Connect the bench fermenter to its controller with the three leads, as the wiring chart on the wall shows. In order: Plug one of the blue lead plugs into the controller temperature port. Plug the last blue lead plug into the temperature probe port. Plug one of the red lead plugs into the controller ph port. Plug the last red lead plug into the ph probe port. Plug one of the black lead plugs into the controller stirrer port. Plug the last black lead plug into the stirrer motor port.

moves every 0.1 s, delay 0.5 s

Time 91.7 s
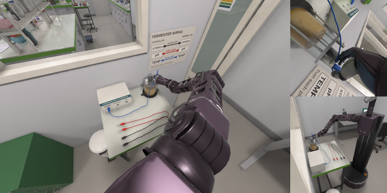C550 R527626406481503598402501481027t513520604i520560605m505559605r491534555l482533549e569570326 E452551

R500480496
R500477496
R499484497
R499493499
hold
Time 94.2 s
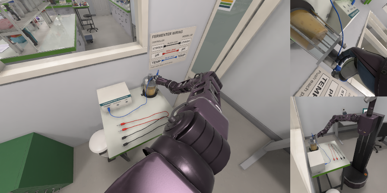C550 R527627407481504598402501481025t513520604i520557605m505558605r491534555l482533550e568572327 E452551

Ri501502501
hold
hold
hold
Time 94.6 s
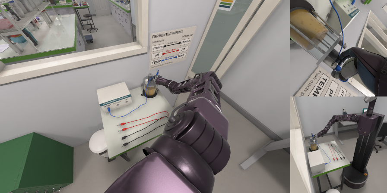C550 R527627407481504598402501481025t513520604i519557605m505558605r491534555l482533550e568572327 E452551

R498496499
R498493498i500502500
R498491498
R499491497
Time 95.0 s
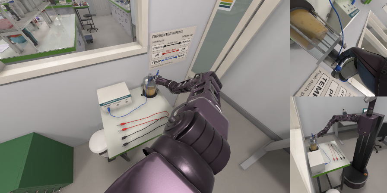C550 R527627407481504598402501481025t513520604i520558606m505558605r491534555l482533550e568572327 E452551

R499493498i500503500
hold
hold
Ri499500500
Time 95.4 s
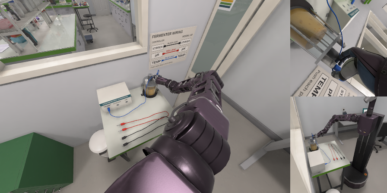C550 R527626406481504598402501481025t513520604i520557605m505558605r491534555l482533550e569570326 E452551

Ri500498500
hold
hold
hold
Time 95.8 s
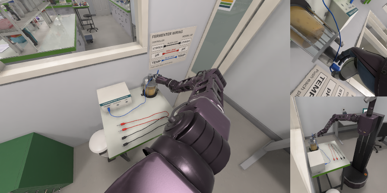C550 R527624406481504598402501481026t513520604i520560605m505558605r491534555l482533550e570568326 E452551

hold
R500500499
Rt500503500i500496500m500497500
Rt500504500i500495500m500495500
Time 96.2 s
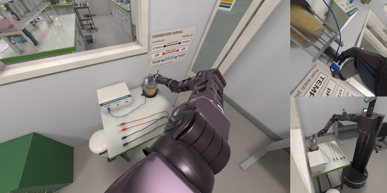C550 R527624406481504598402501481025t513520604i520558605m505558605r491534555l482533550e570568326 E452551

R499500498t500504500i500495500m500495500
Rt500504500i500495500m500495500
Rt500504500i500495500m500495500
R500500499t500504500i500494500m500495500
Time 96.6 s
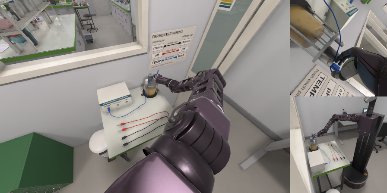C550 R527624406481504598402501481025t513520604i520558605m505558605r491534555l482533550e570568326 E452551

R501501499t500504500i500499500m500499500
R501503499t501511496i498494497m500495497l500500499
R501504499t503524489i497486494m499488493r500500498l501500498
R501504499t505534481i496479490m499481489
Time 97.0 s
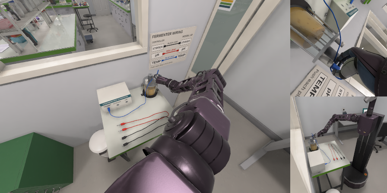C550 R527624406481504598402501481014t513525604i520552606m505552605r491534555l482533550e570568326 E452551

R502504499r500500497l501500498
R501504500t506533481l501500498
R500504500t506534481i496479491m500481490r500500498
Rr500500498l500500498
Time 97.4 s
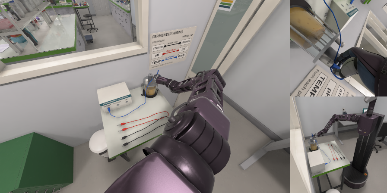C550 R528625406481504598402501481010t512528604i520551606m505550605r491534555l482533550e570569327 E452551

R499506499
R500508499t506535480i495478490m498480489r500500498l500500498
R501509499
R501509499i495478490m498480489r500501498l500501499
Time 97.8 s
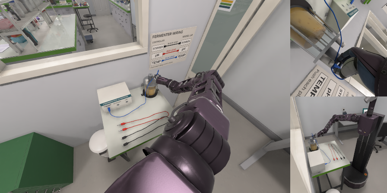C550 R528625407481503598402501481008t511530603i520550605m504550605r492534552l483533547e569570327 E452551

R501509500
hold
hold
R501509500t507536479r500501499l500501499
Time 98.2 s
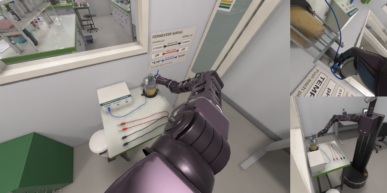C550 R528625407481503598402500481008t511529604i520549606m506549605r492533550l482533545e569571327 E452551

R501508500t506533483i496479491m499481490
R500504500t506528487i497482492m499484492r500501499
R500501500t505525489i497484493m499485493
R501501500t503516494i498491496m498492496r500500501l500500501
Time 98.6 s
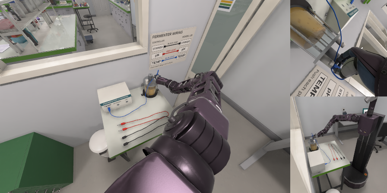C550 R528625407481502598402500481007t511529604i520549606m505549606r492534548l482534544e569571328 E452551

R501500500t501502499i500502499m499502499r500499506l501499504
Rt501493500i500508499m501508499r500499504l500499504
R500497499t501491500i500508499m500508499l500499505
R499492499t501491501i500507500m500507500r500500502
R498486500t500496501m500503500l501499502
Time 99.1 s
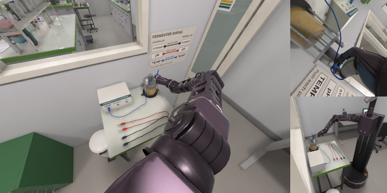C550 R528625407481503598402500481008t511528604i520549606m505549606r492535548l482535543e569570327 E452551

R497482500i500501500m500500501
R498483500t500501500i500499500m500499500r500500502
R499489499
R499496499
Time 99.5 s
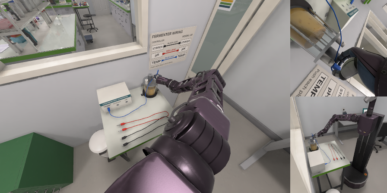C550 R528625406481504598402501481022t512522604i520557605m505557605r492534552l482533548e569569326 E452551

hold
hold
hold
R500508498
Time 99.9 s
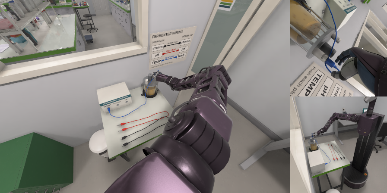C550 R527618407481504598402501481026t512520605i520559605m505558605r492534554l482532550e572564326 E452551

R500516497
R500517497
R499511499
R499505499
R499501499
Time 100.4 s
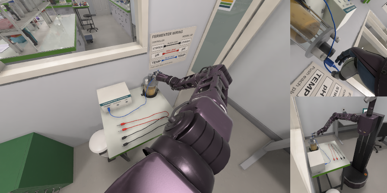C550 R527618407481504598402501481025t512520604i520558605m505558605r492534555l482532550e572563326 E452551

hold
Rt500505500i500495500m500495500
hold
Rt500505500i500495500m500495500
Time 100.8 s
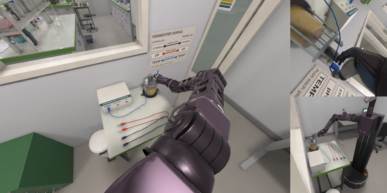C550 R527624406481504598402501481025t512520604i520558605m505558605r492534555l482532550e570568326 E452551

Rt500504500i500495500m500495500
Rt500504500i500495500m500495500
Rt500504500i500495500m500495500
Rt501507498i499496499m500497499
Rt502521492i498490496m499491495r500500498l500501499
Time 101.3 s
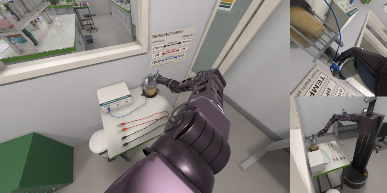C550 R527624406481504598402501481018t513524605i520555605m505555605r492534555l482532550e570568326 E452551

Rt504533482i497483492m499485491l500500498
Rt505535479i497481490m499482489r500500498
R500498499500499500500t505536479i496480490m497481489r500500498l501500498
R500497499500496500500t505535480i497480491r500500498l501500498
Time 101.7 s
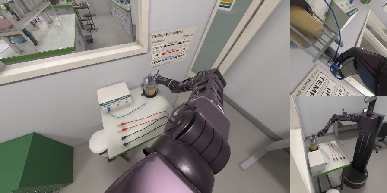C550 R527624406481504598402501481011t513527605i520550606m506550606r492534555l482532550e570568326 E452551

R501493499500492500500r500500498
R501491499501488500500r500500498l500500498
R502489499501486501500
R502489499501485501500t504535480r500500498l500500498
R501491499500488500500
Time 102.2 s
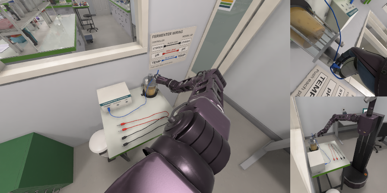C550 R527624406480504598402501480008t512530604i517550605m505550605r492534553l482533548e570568326 E452551

R500492498500494500500t503535480r500501498l500501499
hold
hold
R500500499500500500500
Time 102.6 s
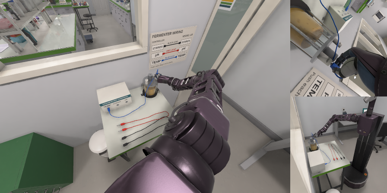C550 R528623406466504594406501466008t514529604i519550605m507549605r492534550l483533545e569570326 E452551

R500500499r499501499l500501499
hold
hold
R499503499
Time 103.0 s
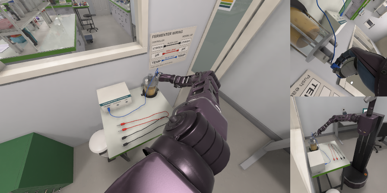C550 R528620406456504590410501456008t513529604i518550605m507549605r492535548l482534544e567571327 E452551

R499506499
R499508499
R499510499
R500509499
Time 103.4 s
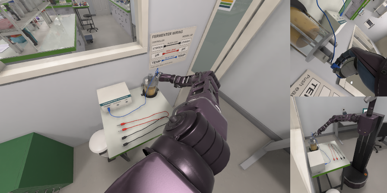C550 R528620406455504589410501455008t513529604i518550605m507549605r491536547l482535543e567572328 E452551

R500509499
R500509499
R501509498
R501509499
